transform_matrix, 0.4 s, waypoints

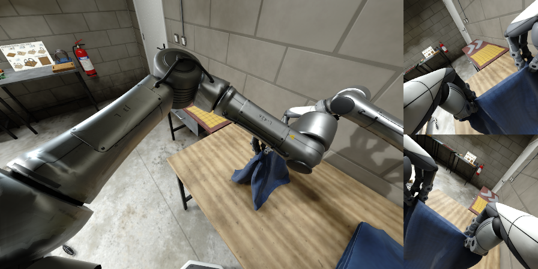R 651 -292 300, -6 8 -99, 66 75 2, 2, tips 16 34 134, 25 51 135, 8 54 136, -11 53 132. L 539 -176 301, 7 -6 -100, -76 -65 -2, 2, tips 16 -36 135, 26 -52 135, 7 -55 137, -11 -52 131. Base. Head 7 44. Camera 139 7 741, 72 9 -69, 13 -99 0
right matrix: -0.744 0.665 -0.064 0.651 0.660 0.747 0.078 -0.292 0.099 0.016 -0.995 0.300; gripper: 0.002; thumb: 0.016 0.034 0.134; index: 0.025 0.051 0.135; middle: 0.008 0.054 0.136; ring: -0.011 0.053 0.132
left matrix: 0.645 -0.761 0.073 0.539 -0.759 -0.649 -0.056 -0.176 0.090 -0.019 -0.996 0.301; gripper: 0.002; thumb: 0.016 -0.036 0.135; index: 0.026 -0.052 0.135; middle: 0.007 -0.055 0.137; ring: -0.011 -0.052 0.131
base: 0.000 0.000 0.000
head: 0.129 0.761

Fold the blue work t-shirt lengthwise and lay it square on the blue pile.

right matrix: -0.747 0.662 -0.058 0.651 0.658 0.749 0.075 -0.292 0.093 0.018 -0.996 0.340; gripper: 0.001; thumb: 0.023 0.081 0.111; index: 0.017 0.028 0.121; middle: 0.005 0.039 0.127; ring: -0.011 0.051 0.131
left matrix: 0.645 -0.760 0.074 0.538 -0.759 -0.649 -0.056 -0.176 0.091 -0.020 -0.996 0.342; gripper: 0.000; thumb: 0.023 -0.083 0.110; index: 0.017 -0.027 0.121; middle: 0.005 -0.038 0.128
